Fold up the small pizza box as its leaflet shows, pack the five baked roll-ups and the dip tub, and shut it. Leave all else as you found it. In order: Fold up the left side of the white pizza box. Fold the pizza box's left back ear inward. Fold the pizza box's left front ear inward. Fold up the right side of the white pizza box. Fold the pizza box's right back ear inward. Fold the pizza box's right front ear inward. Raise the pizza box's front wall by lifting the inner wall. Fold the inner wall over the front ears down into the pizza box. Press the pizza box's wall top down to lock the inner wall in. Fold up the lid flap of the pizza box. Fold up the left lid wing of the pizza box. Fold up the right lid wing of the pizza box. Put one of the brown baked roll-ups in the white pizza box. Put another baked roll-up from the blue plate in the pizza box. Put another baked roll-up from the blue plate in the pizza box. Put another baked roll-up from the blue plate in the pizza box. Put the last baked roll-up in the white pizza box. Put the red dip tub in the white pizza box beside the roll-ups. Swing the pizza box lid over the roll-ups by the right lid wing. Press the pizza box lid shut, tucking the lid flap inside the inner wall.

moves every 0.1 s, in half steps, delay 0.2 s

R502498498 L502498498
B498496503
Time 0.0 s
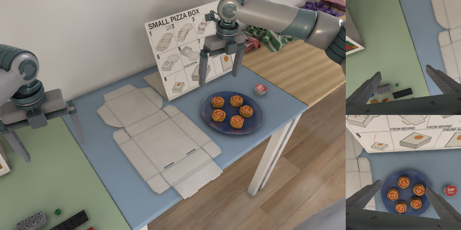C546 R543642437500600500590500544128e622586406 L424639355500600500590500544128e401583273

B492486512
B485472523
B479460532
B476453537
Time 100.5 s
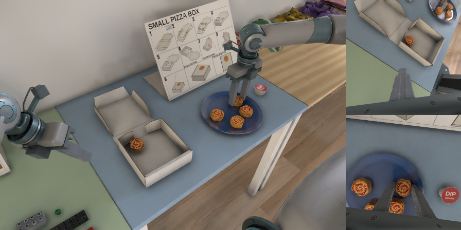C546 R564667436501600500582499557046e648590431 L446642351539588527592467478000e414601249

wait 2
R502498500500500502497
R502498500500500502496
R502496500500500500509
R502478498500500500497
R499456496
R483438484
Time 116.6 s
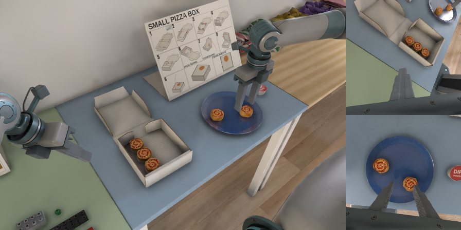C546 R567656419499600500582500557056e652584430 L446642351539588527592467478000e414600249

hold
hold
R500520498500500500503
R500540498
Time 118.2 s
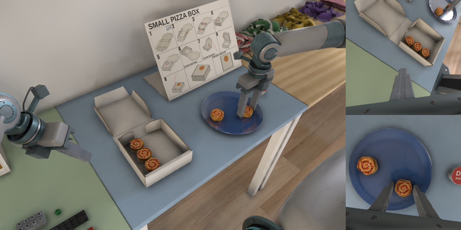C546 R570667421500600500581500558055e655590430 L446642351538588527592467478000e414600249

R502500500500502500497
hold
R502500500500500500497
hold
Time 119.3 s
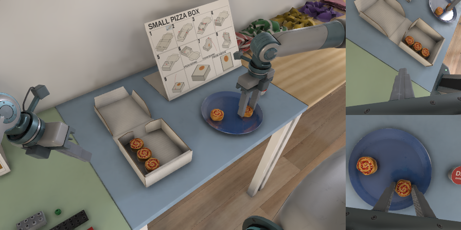C546 R571667422500600500582500558046e655590430 L446642351539588527592467478000e414600249

R502498500500500500509
R502486500500500502497
R502464500
R487442494
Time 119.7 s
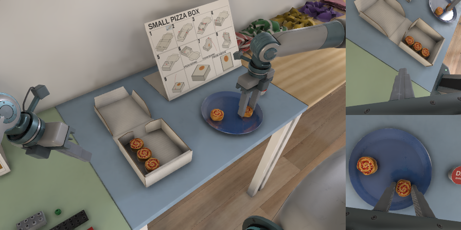C546 R570667421501600500582500558045e654590430 L446642351539588527592467478000e414600249

R459432486500500500496e449460510
R425440476500500498509e414456520
R396460470500500498497
R379480465500500500496
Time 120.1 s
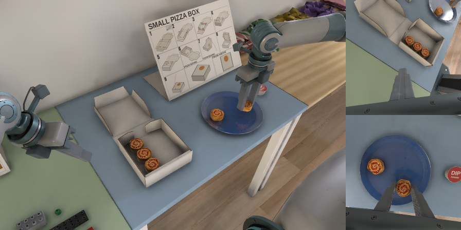C546 R566657420500600500582500558043e652586430 L446642351538588527592467478000e414600249

R372490462500500500509
R372492460500500502500
R372490460500500502497e360490498
R372490460e367488491
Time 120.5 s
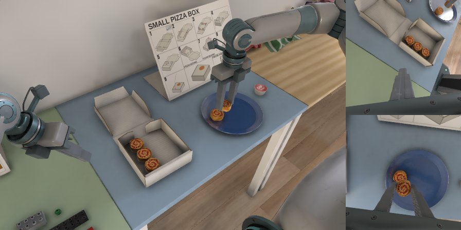C546 R544653414501600500582499558042e630581434 L446642351538588527592467478000e414600249

R372490462
R372492460501500504509
R374494458
R379496451
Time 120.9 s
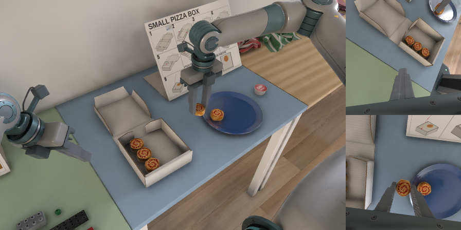C546 R521652407501600500582499558041e604579433 L446642351538588527592467478000e414600249

R383502440e375502455
R390506435e385502452
R405508436
R429506451
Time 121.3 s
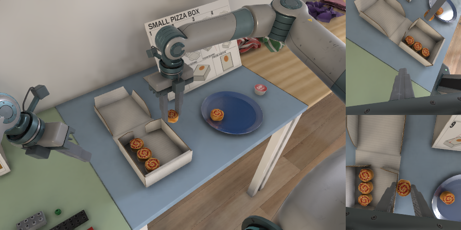C546 R498652398501600500582500558042e581579426 L446642351538588527592467478000e414600249

R463504472
R488500490
hold
R502498500500500500500
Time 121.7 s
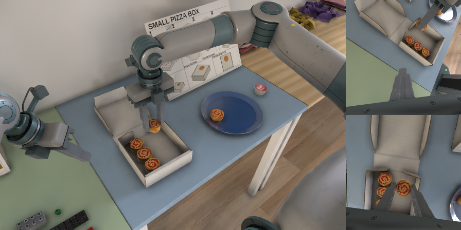C546 R486653389500600500582500558042e566580419 L446642350539588527592467478000e414600249

R502498500
hold
R504508499
R504530501
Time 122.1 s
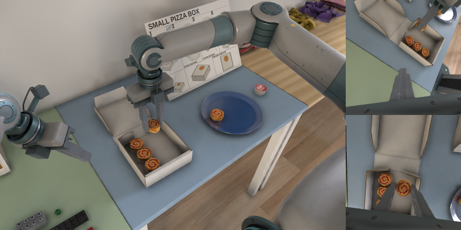C546 R486653389500600500582500558042e566580419 L446642351539588527592467478000e414600249

R504550501
R502562502
R502558500
R502544500
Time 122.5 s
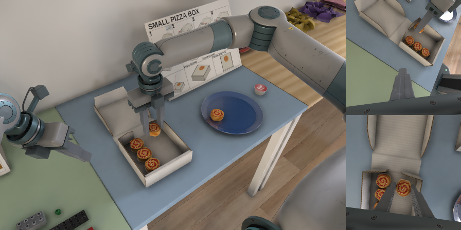C546 R486659390500600500582500558042e566583419 L446642351539588527592467478000e414600249

R502526498
hold
R502502500
hold
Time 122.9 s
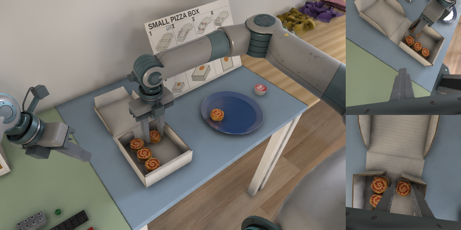C546 R486667390500600500582500558042e565589419 L446642351539588527592467478000e414600249

hold
R502496500500500500513
R502488500
R502454500e495470495
R506422501e501450496
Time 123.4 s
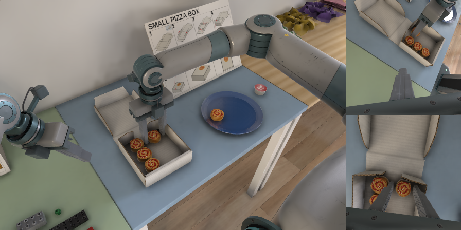C546 R486667390500600500582500558055e565589419 L446642351539588527592467478000e414600249

R525410514
R550424530
R577454552
R598482565
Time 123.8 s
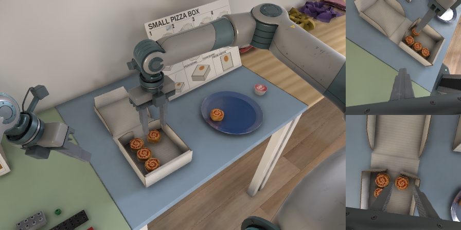C546 R488655391500600500582500558055e567582420 L446642350539588527592467478000e414600249

R610500567500502498500e609502545
R615508562500504498500e614502540
R618510554500510500500
R621514547500516500500
